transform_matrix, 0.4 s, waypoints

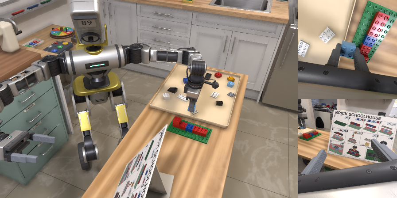R 640 -246 213, 40 91 -7, 87 -36 33, 110. L 457 377 88, -1 0 -100, 77 -63 -1, 31. Base. Camera 1235 -91 818, -75 25 -61, 31 95 1
right matrix: -0.275 0.874 0.401 0.640 0.195 -0.357 0.913 -0.246 0.942 0.329 -0.072 0.213; gripper: 0.110
left matrix: 0.633 0.774 -0.009 0.457 0.774 -0.633 0.004 0.377 -0.002 -0.009 -1.000 0.088; gripper: 0.031
base: 0.000 0.000 0.000

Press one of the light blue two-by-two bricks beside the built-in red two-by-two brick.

right matrix: -0.275 0.874 0.400 0.640 0.195 -0.357 0.914 -0.246 0.941 0.329 -0.072 0.213
left matrix: 0.693 0.721 -0.002 0.500 0.721 -0.693 0.006 0.328 0.003 -0.005 -1.000 0.070; gripper: 0.000
